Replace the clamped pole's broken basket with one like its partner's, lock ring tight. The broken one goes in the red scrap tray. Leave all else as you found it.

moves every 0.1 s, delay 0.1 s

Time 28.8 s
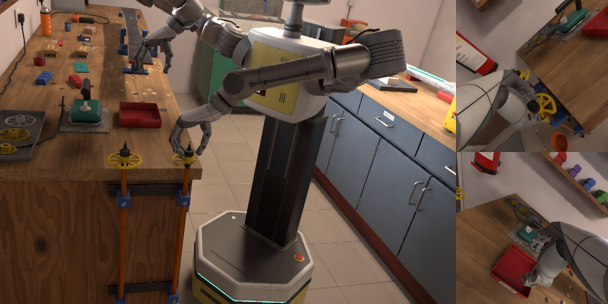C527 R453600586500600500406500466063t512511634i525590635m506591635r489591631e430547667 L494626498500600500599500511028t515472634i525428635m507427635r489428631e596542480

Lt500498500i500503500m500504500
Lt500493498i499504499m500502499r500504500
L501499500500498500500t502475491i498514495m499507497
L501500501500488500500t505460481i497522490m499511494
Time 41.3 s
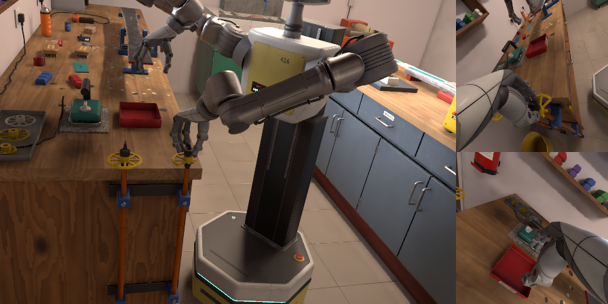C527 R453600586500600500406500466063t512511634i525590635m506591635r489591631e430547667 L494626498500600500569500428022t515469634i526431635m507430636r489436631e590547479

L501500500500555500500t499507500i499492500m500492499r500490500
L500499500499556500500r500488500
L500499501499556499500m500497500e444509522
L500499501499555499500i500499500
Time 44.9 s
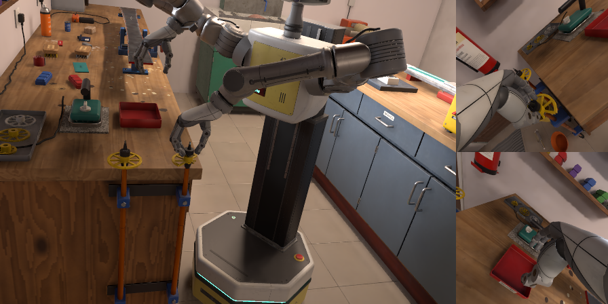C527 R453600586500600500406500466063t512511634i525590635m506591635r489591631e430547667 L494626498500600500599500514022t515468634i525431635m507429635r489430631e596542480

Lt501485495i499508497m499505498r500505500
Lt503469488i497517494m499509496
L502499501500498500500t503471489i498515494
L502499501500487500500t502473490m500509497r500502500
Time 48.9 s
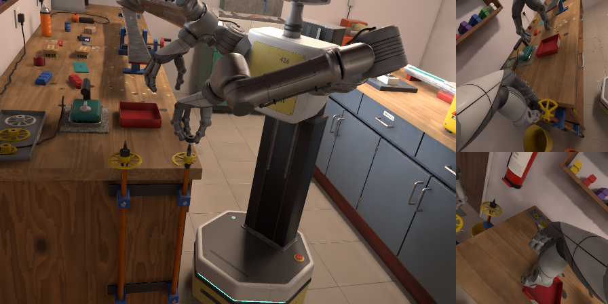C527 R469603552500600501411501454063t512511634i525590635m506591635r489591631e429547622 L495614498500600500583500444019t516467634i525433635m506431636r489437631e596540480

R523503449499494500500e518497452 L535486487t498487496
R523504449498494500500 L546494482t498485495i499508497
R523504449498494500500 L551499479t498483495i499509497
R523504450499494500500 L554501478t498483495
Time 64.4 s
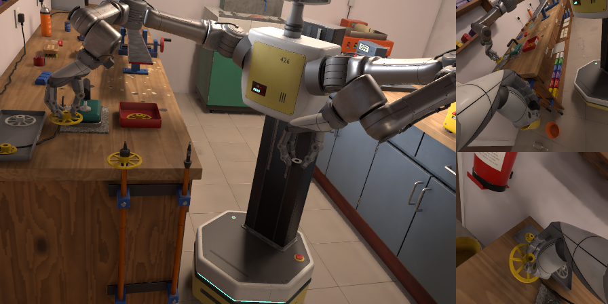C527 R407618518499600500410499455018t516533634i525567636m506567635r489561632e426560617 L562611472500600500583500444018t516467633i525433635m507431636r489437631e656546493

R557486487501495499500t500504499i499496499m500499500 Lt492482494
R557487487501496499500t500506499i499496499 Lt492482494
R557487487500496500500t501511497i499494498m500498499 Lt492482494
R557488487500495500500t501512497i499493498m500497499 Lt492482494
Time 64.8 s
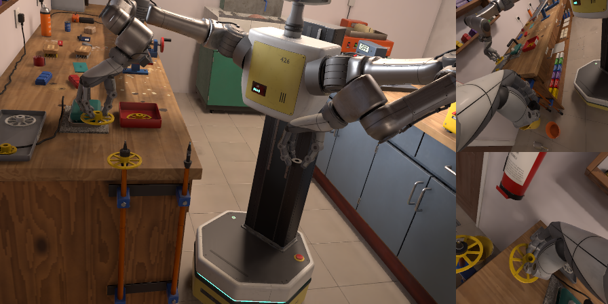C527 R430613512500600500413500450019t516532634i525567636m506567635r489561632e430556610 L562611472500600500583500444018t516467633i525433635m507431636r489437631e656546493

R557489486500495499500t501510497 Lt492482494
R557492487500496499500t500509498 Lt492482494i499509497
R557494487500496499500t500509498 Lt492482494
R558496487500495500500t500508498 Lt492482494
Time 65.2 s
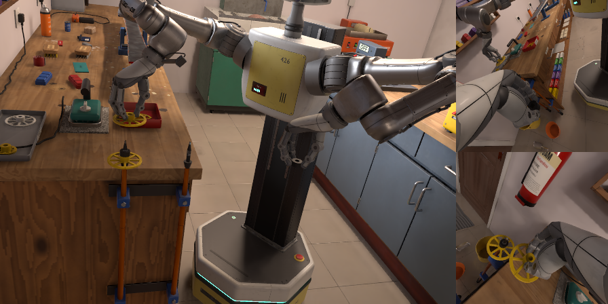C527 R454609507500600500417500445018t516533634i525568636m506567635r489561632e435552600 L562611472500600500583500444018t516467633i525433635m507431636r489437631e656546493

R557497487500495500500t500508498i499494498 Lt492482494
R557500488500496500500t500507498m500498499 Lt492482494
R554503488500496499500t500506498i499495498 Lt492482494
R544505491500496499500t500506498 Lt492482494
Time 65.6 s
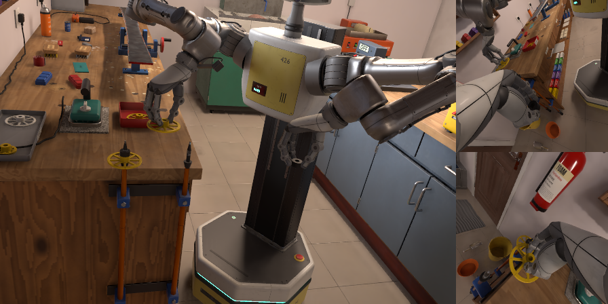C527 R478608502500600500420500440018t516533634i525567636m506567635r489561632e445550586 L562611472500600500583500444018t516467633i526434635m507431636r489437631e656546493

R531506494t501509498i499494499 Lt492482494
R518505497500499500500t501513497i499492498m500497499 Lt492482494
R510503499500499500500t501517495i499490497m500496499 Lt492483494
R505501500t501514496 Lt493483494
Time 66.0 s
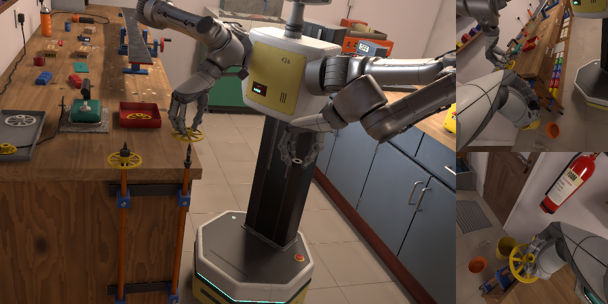C527 R492611498500600500423500437017t516533634i525567636m506567635r489561632e452550578 L562611472500600500583500444018t516467633i526434635m507431636r489437631e656546493

R503500501t501512497i499491497 Lt492482494
R502500501t500510498i499492498m500497499 Lt492482494
Rt500508498i499493498 Lt492482494
Rt500507498i498495498m500498499 Lt492482494
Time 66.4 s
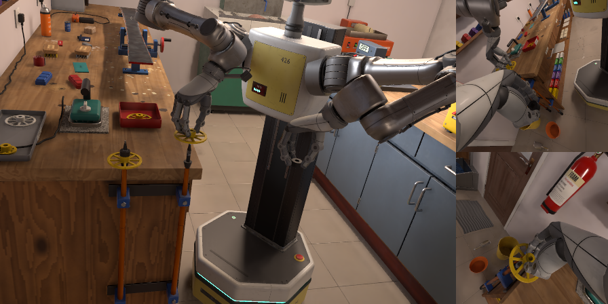C527 R494611498500600500423500436017t516533634i526567636m506567636r489561632e453551577 L562611472500600500583500444018t516467633i526434635m507431636r489437631e656546493

Rt500505498i499496498 Lt492482494
Rt500504499i499497499m501499500 Lt492482494
Rt500506499i499496499 Lt492482494
Rt501511497i499493498m500498499 Lt492482494
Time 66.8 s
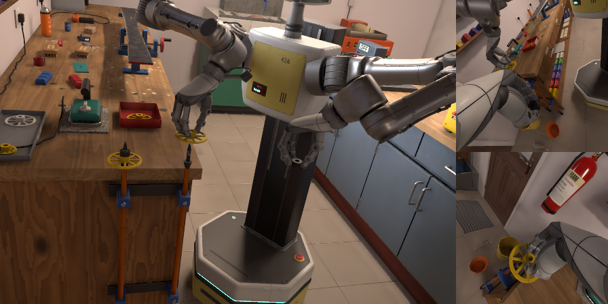C527 R494611498500600500423500436018t516532634i525567635m506567635r489561632e453551577 L562611472500600500583500444018t516467633i526434635m507431636r489437631e656546493

R500499502t501513496i499492497m500496498 Lt492482494
Rt501511497i499492498 Lt492482494
Rt501510498 Lt492482494
Rt501512497i498491498 Lt492482494
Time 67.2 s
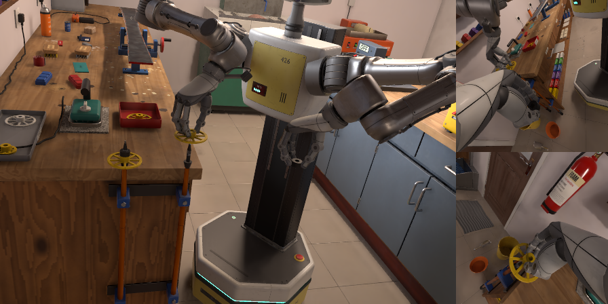C527 R494611498500600500423500436017t516533634i525567635m507567635r489561632e453551577 L562611472500600500583500444018t516467633i526434635m507431636r489437631e656546493

Rt501512497 Lt492482494
R500501502t501509497i499493498m500497499 Lt492482494
R499507502t501507498i499494498m500498499 Lt492482494
R499513501t500506498i499495498 Lt492482494
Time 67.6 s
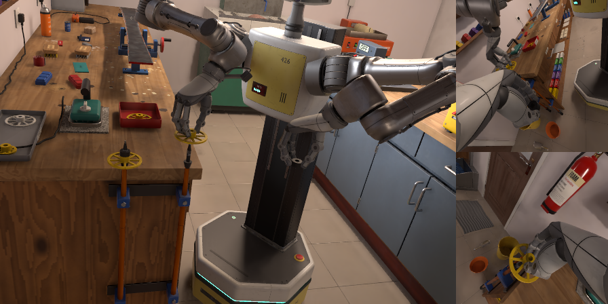C527 R494611498500600500423500436018t516533634i525567636m507567635r489561632e453551577 L562611472500600500583500444018t516467633i526434635m507431636r489437631e656546493

R499518501t501507498 Lt492482494
R500519501t501509498i499494498 Lt492482494
R500520502t501513497i499492498m500497499 Lt492482494
R500521502t502515496i499491497m500496499 Lt492482494
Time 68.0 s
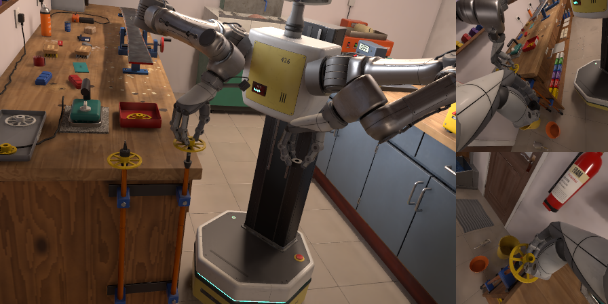C527 R493618498500600500423500436018t516533634i525567635m507567635r489561632e452554576 L562611472500600500583500444018t516467633i526434635m507431636r489437631e656546493

R500521502t501514496 Lt492482494
R500519501t501512496 Lt492482494
R500516502t501511497i498492497 Lt492482494
R500510502t501510498i498492498m500496499 Lt492482494
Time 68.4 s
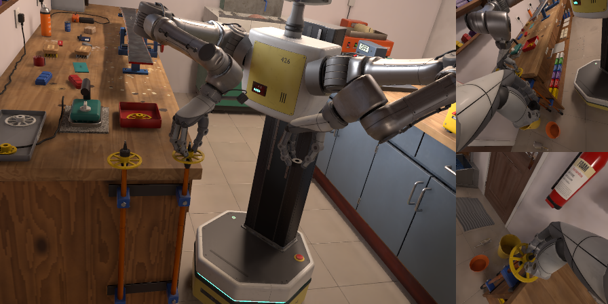C527 R494627498500600500423500436017t516534634i526567635m507567636r489561632e452559575 L562611472500600500583500444018t516467633i526434635m507431636r489437631e656546493

Rt501510498m500497499 Lt492482494
R500500502t501511497 Lt492482494
Rt501509498i499493498 Lt492482494
Rt501506498i499494498m500498499 Lt492482494
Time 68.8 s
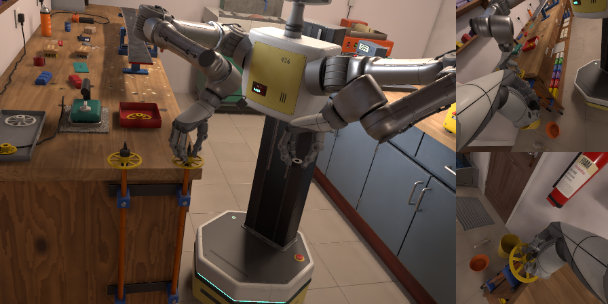C527 R494630498500600500423500436017t516533634i525567636m507567636r489561632e452561574 L562611472500600500583500444018t516467633i526434635m507431636r489437631e656546493

Rt500503499i499497499m500499499 Lt492482494
R499500501500501500500t500501500i500499500m500499500 Lt492482494
Rt500500501i500501500m500501500r500501500 Lt492482494
R500499502500500500500t500499500 Lt492482494
R500496502i500501500m500502500r500502500 Lt492482494
R500490501t500499499i500501500r500502500 Lt492482494
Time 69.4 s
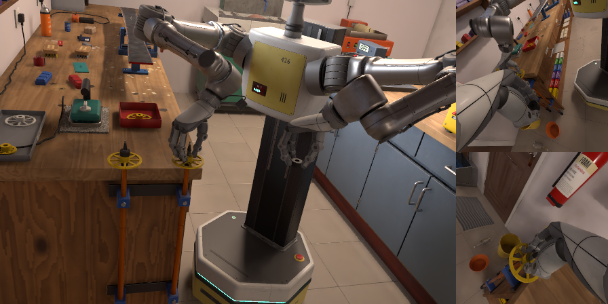C527 R494630498500600500423500437021t515532635i525569636m507568636r489562632e452561574 L562611472500600500583500444018t516467633i526434635m507431636r489437631e656546493

R500480501t499496500i500504500m500505500r500505500 Lt492482494
R500470502t499493500i499508500m500508500r500511500 Lt492482494
R499463504t499492500i499509500m500509500r500511500 L498498503t492482494
R498461506t499495500r500511500 L493498505t492482494
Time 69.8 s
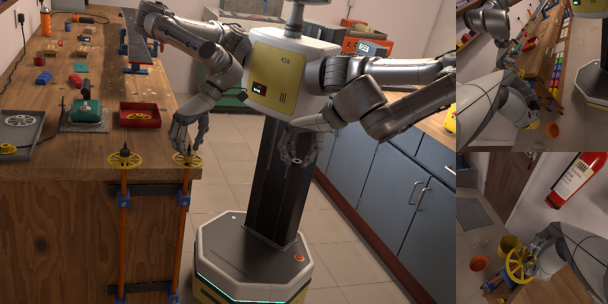C527 R493623498500600500423500437029t515528634i525573636m507573636r489568632e452557575 L562611472500600500583500444018t516467633i526434635m507431636r489437631e656546493

R496466511500501500500m500502500 L483498509t492482494
R493477516500502500500 L470497514t492482494
R491487520500503500500i500499500 L460496518t492482494
R491493522500504500500 L452495521t492482494
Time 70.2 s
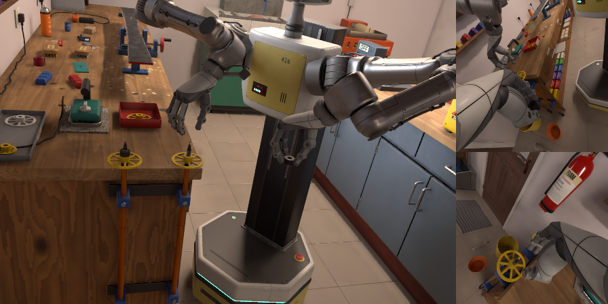C527 R492610502500600500422500438040t514523634i524579636m507579636r489579632e451549580 L556611475500600500583500444018t516467633i526434635m507431636r489437631e651545490

R489495528500505500500 L450495522t492482494
R485494538500506500500 L449495523t492482494e455490488
R481493548500508500500 L449495523t492482494e453488491
R478493555501509500500 L449495524t492482494
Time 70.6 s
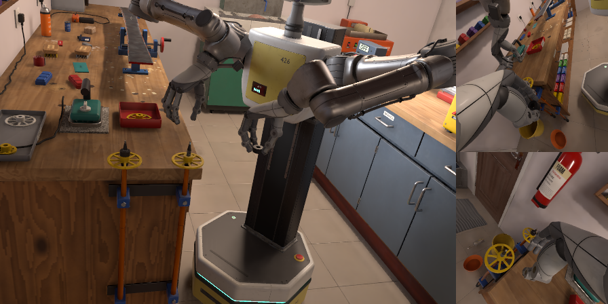C527 R487608512500600499418499443040t514522634i524578636m507579636r489579632e445546588 L535609482500600500583500444018t516467633i526434635m507431636r489437631e635541484

R477494557501509500500 L449496523t492482494
R477494556501509500500 L450497522t492482494
R478494555501509500500 L455499520t492482494
R477494556501510500500 L464500516t492482494
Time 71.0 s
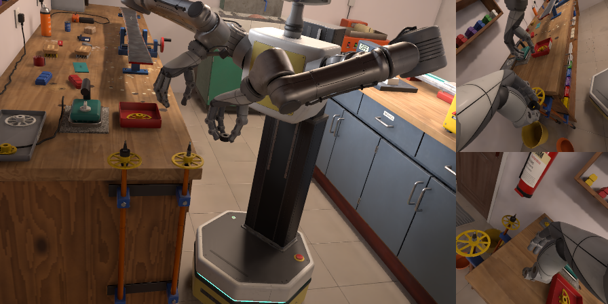C527 R477605534500600499411499454040t514522634i524578636m507579636r489579632e436544604 L514608490501600500582499443018t516467633i526434635m507431636r489437631e615537482

R478494556501510500500 L473501513t492482494
R478494556502510500500 L481502509t492482494
R478494556501509500500 L484503508t492482494
R477494556501509500500 L485504507t492482494
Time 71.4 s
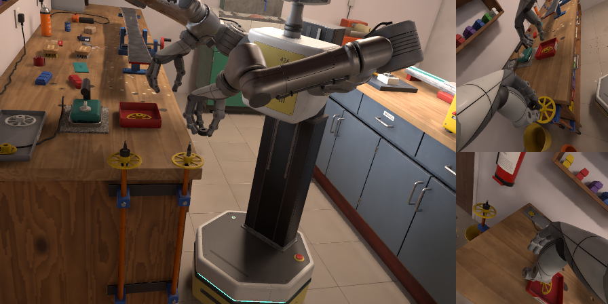C527 R467603556500600499406499466040t514522634i524578636m507579636r489579632e430542625 L501609495500600500583500444018t516467633i526434635m507431636r489437631e603537481

R478494554501509500500 L486504507t492482494
R479494551501509500500 L490503505t492482494
R483495542501507500500e506499551 L494501503t492482494
R489496530501505500500 L498500502t492482494
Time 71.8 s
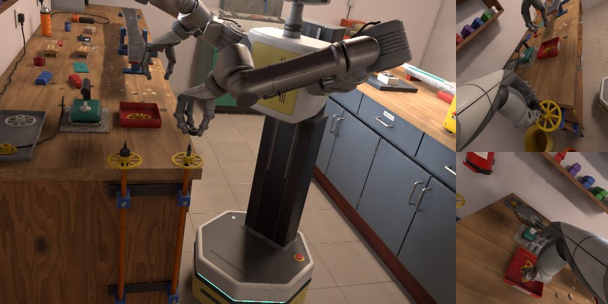C527 R457601578500600499402500478040t514522634i524578636m507579636r489579632e428542651 L495611498500600500583500444018t516467633i526434635m507431636r489437631e597538481

R495497516501503500500 L500500501t492482494
R498499506 Lt492482494
Lt492482494
Lt492482494
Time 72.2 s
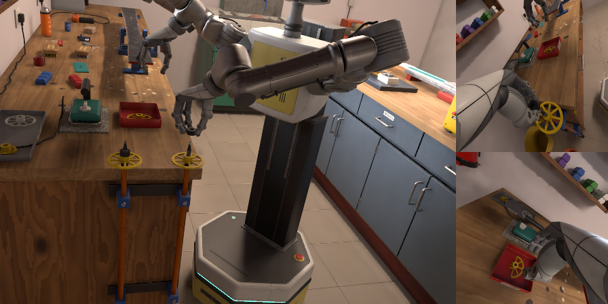C527 R453600586500600500401500483040t514522634i524578636m507579636r489579632e430542662 L494611498500600500583500444018t516467633i526434635m507431636r489437631e596538481

R502499501 Lt492482494
Lt492482494
Lt492482494
R502499500 L502499500t492482494
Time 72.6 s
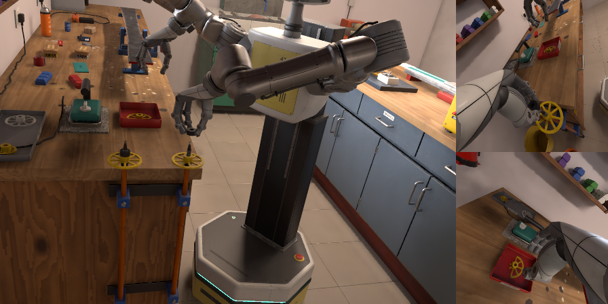C527 R453600586500600500401500483040t514522634i524578636m507579636r489579632e430542661 L494611498500600500583500444018t516467633i526434635m507431636r489437631e596538481

R502499499 L502499499t492482494
Lt492482494
Lt492482494
Lt492482494
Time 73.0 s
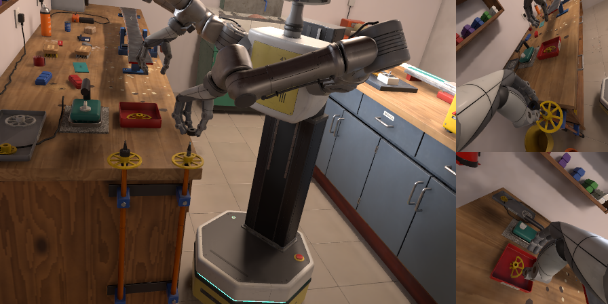C527 R454600586500600500401500483040t514522634i524578636m507579636r489579632e430542661 L495611498500600500583500444018t516467633i526434635m507431636r489437631e597538481

L501500501t492482494
L500504501t492482494
L500510501t492482494
L499517501t492482494
L499522501t492482494
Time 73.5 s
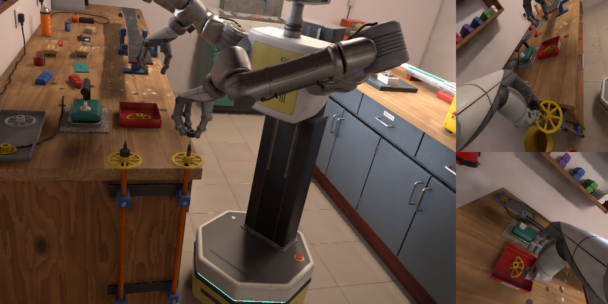C527 R454600586500600500401500483040t514522634i524578636m507579636r489579632e430542661 L494614498500600500583500444018t516467633i526434635m507431636r489437631e595540480

L500524500t492482494
L501522500t492482494
L502517501t492482494
L501512501500501500500t492482494
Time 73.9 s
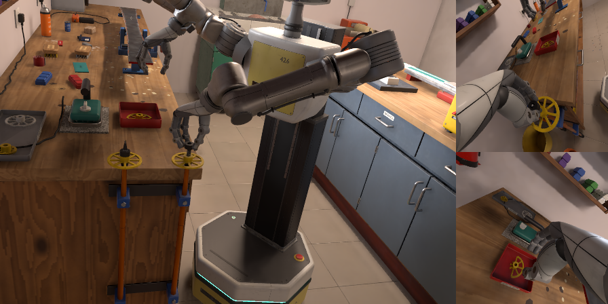C527 R454600586500600500401500483040t514522634i524578636m507579636r489579632e430542661 L494622498500600500583500444018t516467633i526434635m507431636r489437631e594544479

L501506501500512500500t492482494
L501501500500525500500t492482494
L501501500500540500500t492481493i498509497
L501501501500550500500t492480493
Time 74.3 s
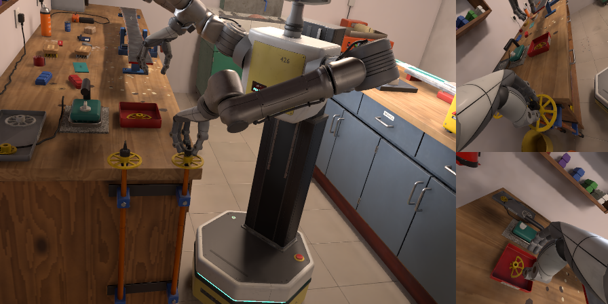C527 R454600586500600500401500483040t514522634i524578636m507579636r489579632e430542661 L494625498500600500567500426018t516467633i526434635m507432635r489437631e589552477

L501501501500554500500t492480493
L500501501500555499500t493479493i499510497m500508497e446516515
L501501501500556499500t493479493
L501501502499557499500t493479493
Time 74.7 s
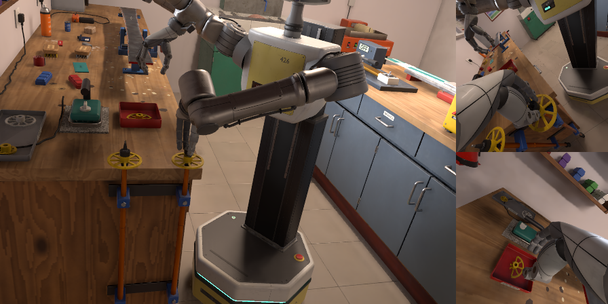C527 R454600586500600500401500483040t514522634i524578636m507579636r489579632e430542661 L494626498499600500508500400018t516467633i525434635m507432635r489437631e575557480

L501501502499557499500t493479493
L502500502499556499500t492480493i498508497m500507497
L502500502499556499500t492480493e463492527
L502501502499557499500t493480494m500506498
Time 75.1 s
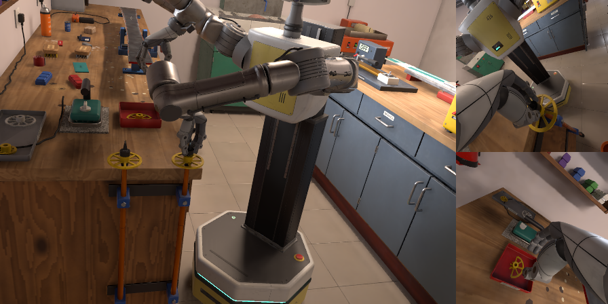C527 R454600586500600500401500483040t514522634i524578636m507579636r489579632e430542661 L494626498499600500435500424018t516467634i526435635m507432635r489437631e557559488

L502500502499556499500t493478493e475477526
L502500501499556499500t493477492i498508497
L502500501499556499500t493477492m499506498
L502500501500556499500t493478492e499477512
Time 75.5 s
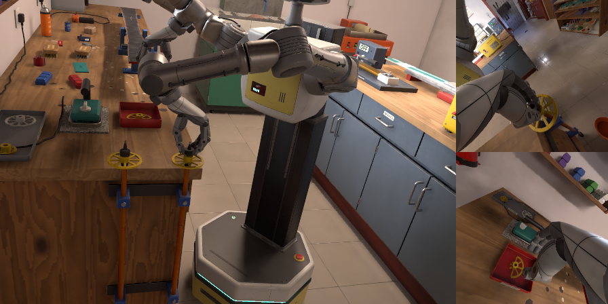C527 R453600586500600500401500483040t514522634i524578636m507579636r489579632e430542661 L494626498499600500400499503018t516468634i525435634m508432635r489437631e547548498

L503500501500556499500t493477492i499510497m499507497
L503500501499557500500t493476492
L503500501499556500500t493476491m500508497
L503500501500556500500t493476492
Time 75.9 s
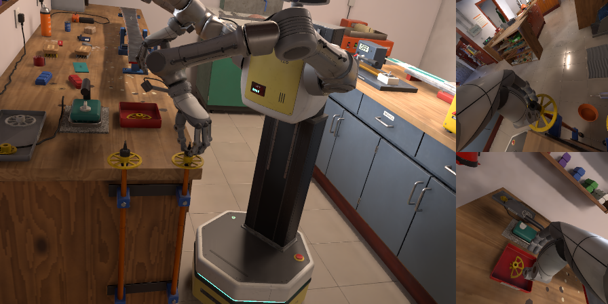C527 R453600586500600500401500483040t514522634i524578636m507579636r489579632e430542661 L493626498500600500424500566018t516467633i526434635m507432635r489437631e550540500

L503500500500556500500t493477492m500508497
L503500500500556500500t493478492i498509497m500507497
R502499500 L503500500500556500500t493479493
L503500500500556500500t492480494i498508498m499507498
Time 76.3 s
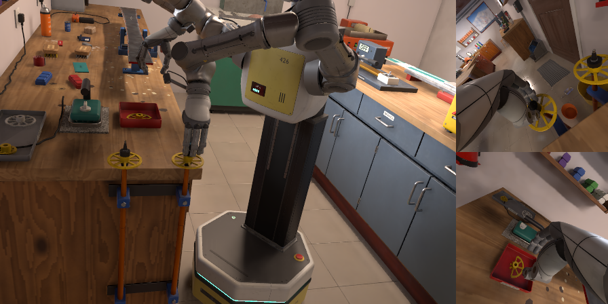C527 R454600586500600500401500483040t514522634i524578636m507579636r489579632e430542661 L493626498500600500493500600018t516467633i526434635m508432635r489437631e562533495

L503500500500556501500t492481494
L503500499500556501500t492481494
L503501499500553501500t493483494e545513478
L503501499501550500500t493484495i499507498m500507498
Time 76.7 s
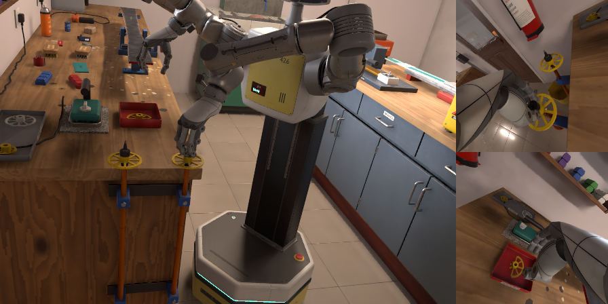C527 R454600586500600500401500483040t514522634i524578636m507579636r489579632e430542661 L493626498501600500566500575018t516467634i525434635m507432635r489437631e581534487

L502501499501545500500t493485495m500506498
L502501499501538501500t493486495
L501500499500526502500t494486496
Lt494485496
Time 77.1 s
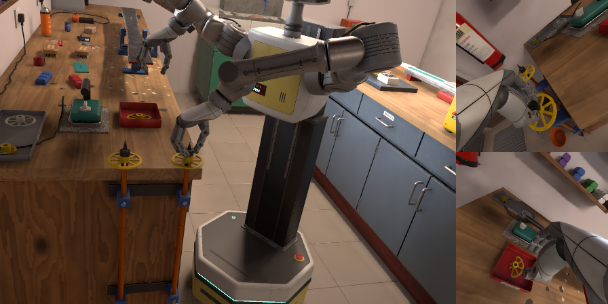C527 R454600586500600500401500483040t514522634i524578636m507579636r489579632e430542661 L494626498501600500598499521018t516467634i526434635m507432636r489437631e594540480

L501500499501503501500t494483495
Lt494483495
Lt494484495
Lt494486495i499506498
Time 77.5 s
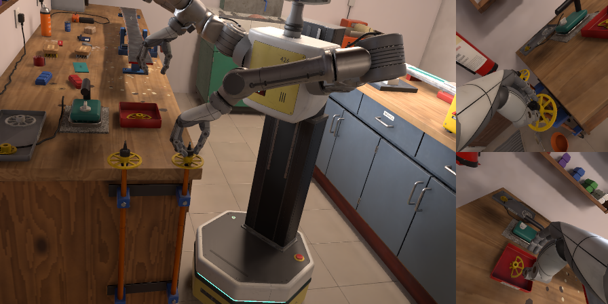C527 R454600586500600500401500483040t514522634i524578636m507579636r489579632e430542661 L494626498500600500599500510018t516467634i526434635m507432636r489437631e597544479

L502500500t497493498i499503499m500503499
Lt500500501i499500500m500500501
L502499500500493499500t500501500i500499500m500499500r500499500
L502500501500481499500
L502500501499467499500t500501499i500499499m500499499r500498500e479482511
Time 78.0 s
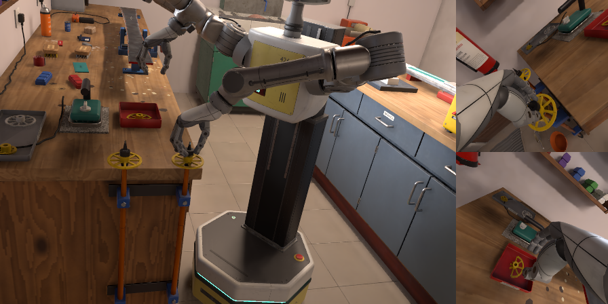C527 R454600586500600500401500483040t514522634i524578636m507579636r489579632e430542661 L494626498500600501599499517021t515469634i526432635m507430636r489437631e596543479

L502499501499455500500t500502500i500499500r500498500
L501499500499448500500t499505500i500494500m500496499r500494500
L500498500499445500500t499507500i499490500m499493499r500489500
L500499500499444500500i499491500m499494500r500488500
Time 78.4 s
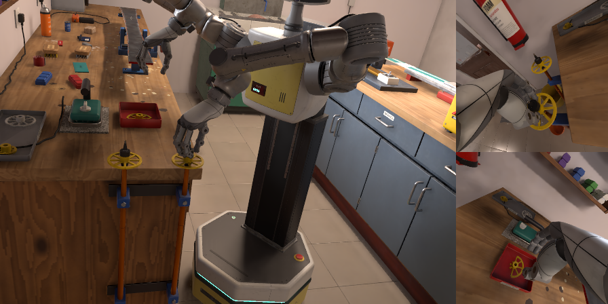C527 R454600586500600500401500483040t514522634i524578636m507579636r489579632e430542661 L494626498500600501569499572029t515472634i526427635m507426635r489432631e586536484

L500498501499444499500i499497500m499498500
L500499501499444499500
L501499502499444499500m500501500e453507523
L501500501499444499500i500501500e457508523
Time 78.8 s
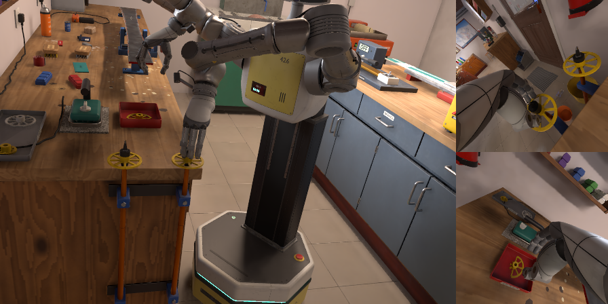C527 R454600586500600500401500483040t514522634i524578636m507579636r489579632e430542661 L494626498499600500487499599038t514476634i525422635m506423635r489422631e562536493

L501499501500444499500
L501499501500445499500
L502500500501445499500e475524508
L502500500501445499500e480521507
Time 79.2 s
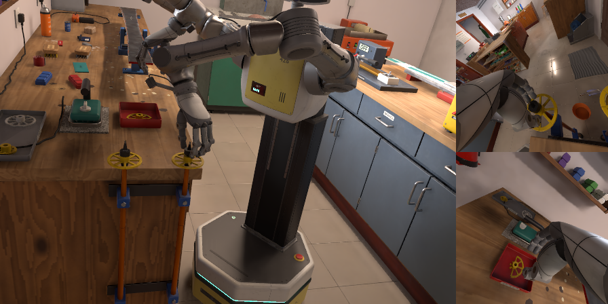C527 R454600586500600500401500483040t514522634i524578636m507579636r489579632e430542661 L494626498500600500420500561037t514476634i525423635m506423635r489422631e550542499

L501499500500445500500e485515507
L501499500500445500500
L501500500500445501500e499521492
L502500499501445501500
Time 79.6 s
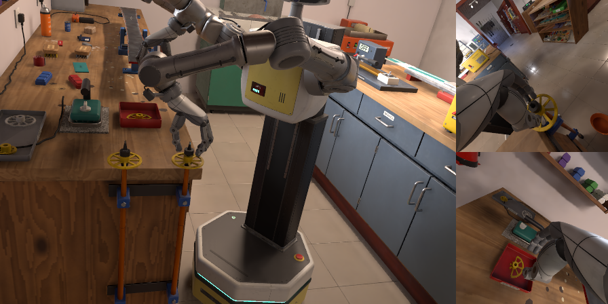C527 R454600586500600500401500483040t514522634i524578636m507579636r489579632e430542661 L493626498501600499400501496037t514476634i525423635m506423635r489422631e546547500

L503500499501445501500
L503500500501444501500
L503499500501444501500
L502499500501445501500
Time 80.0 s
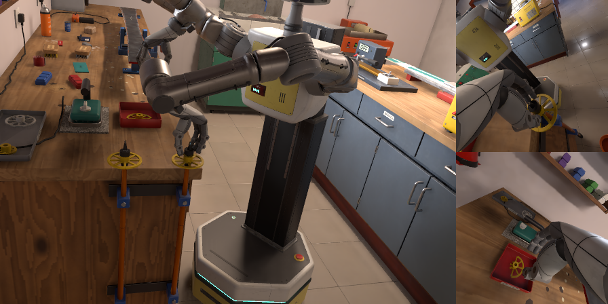C527 R454600586500600500401500483040t514522634i524578636m507579636r489579632e430542661 L494626498501600499440500420037t514476634i525423635m506423635r489422631e556554490

L502499500501445501500
L502499500501444501500
L503499500501444502500
L503499501500444502500
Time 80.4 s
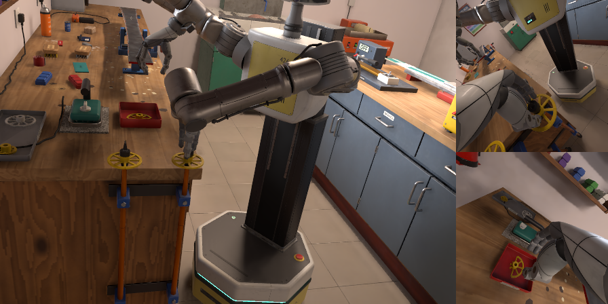C527 R454600586500600500401500483040t514522634i524578636m507579636r489579632e430542661 L494626498502600499504499400037t514476634i525423635m506423635r489422631e569554483

L502498501500445502500e547481491
L501498501500449502500
L501498501500457502500
L501498501500471502500
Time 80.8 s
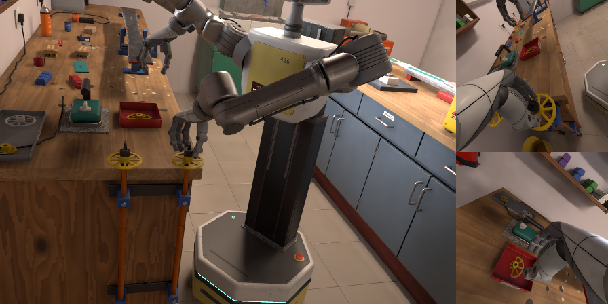C527 R454600586500600500401500483040t514522634i524578636m507579636r489579632e430542661 L494626498501600500571499429037t514476634i525423635m506423635r489422631e588546479

L501498501500486502500
hold
hold
hold
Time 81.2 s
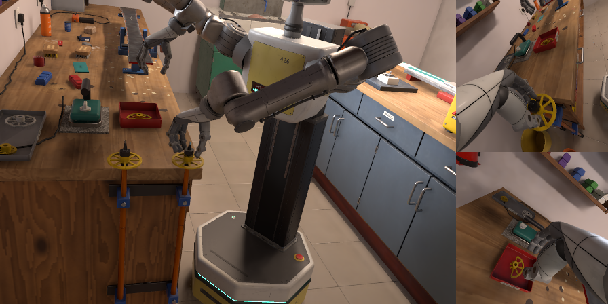C527 R454600586500600500401500483040t514522634i524578636m507579636r489579632e430542661 L494626498500600500583500444037t514476634i525423635m506423635r489422631e592541480

L501498501500501500500t500498500i500503500m500503500r500504500
L501498502500502500500t501494501i500506500m500507500r500507500
L501499502500501500500t501491501i500509500r500505500
Lt501491500i500505500m500505500r500506500
L501499500500499500500t501496500i500505500m500505500r500505500
